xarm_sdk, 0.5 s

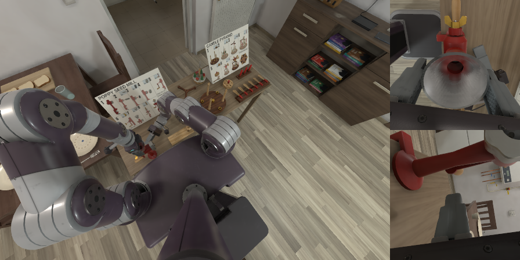R 358 102 74, -40 90 -20, 1 22 98, 0. L 294 121 237, 0 0 -100, 99 -17 0, 79. Base. Camera -11 -31 912, 30 -20 -93, -56 -83 0
right.set_servo_cartesian([358.4, 102.4, 73.6, 101.6, -5.3, -157.2])
right.set_gripper_position(0)
left.set_servo_cartesian([293.5, 121.5, 236.7, -179.9, -0.2, 80.2])
left.set_gripper_position(714)
base.move(0.0, 0.0, 0.0)

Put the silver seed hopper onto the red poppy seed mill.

right.set_servo_cartesian([358.3, 102.5, 73.7, 101.7, -5.3, -157.2])
left.set_servo_cartesian([292.7, 121.3, 224.8, -179.9, -0.2, 80.1])
left.set_gripper_position(626)
base.move(0.1, 0.0, 0.0)
